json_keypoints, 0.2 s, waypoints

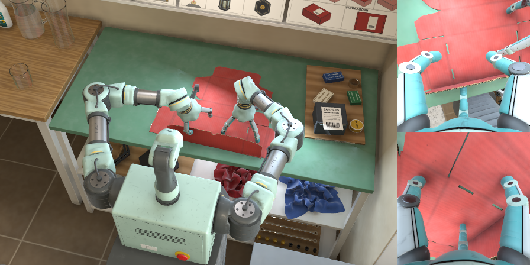R 605 -120 15, 0 0 -100, -100 2 0, 142, tips 0 -83 146, 71 41 147, -72 39 147. L 555 60 92, 43 -16 -89, 24 -93 29, 97, tips 0 55 147, 48 -27 147, -52 -30 146. Base. Camera -618 -270 1553, 59 16 -79, 25 -97 -1
{"right": {"points": [604.9, -119.7, 134.5, 685.6, -121.1, 14.3, 523.5, -118.5, 14.8], "thumb": [0.0, -83.1, 146.0], "index": [70.6, 41.2, 147.0], "middle": [-72.2, 38.8, 146.7]}, "left": {"points": [503.2, 79.3, 198.3, 569.4, 5.5, 108.8, 541.0, 114.1, 75.1], "thumb": [0.0, 54.6, 146.7], "index": [47.6, -27.2, 146.6], "middle": [-52.0, -30.5, 146.2]}, "base": [0.0, 0.0, 0.000]}

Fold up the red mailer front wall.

{"right": {"points": [603.3, -121.1, 123.7, 680.2, -121.5, 3.6, 526.0, -120.6, 3.8], "thumb": [0.0, -79.2, 147.0], "index": [67.8, 35.5, 149.2], "middle": [-68.2, 40.3, 147.8]}, "left": {"points": [520.2, 78.3, 190.2, 585.0, 14.9, 97.8, 560.1, 104.2, 69.9], "thumb": [0.0, 54.8, 146.9], "index": [47.9, -27.3, 146.6], "middle": [-40.2, -22.4, 146.3]}, "base": [-0.5, 0.2, -0.001]}
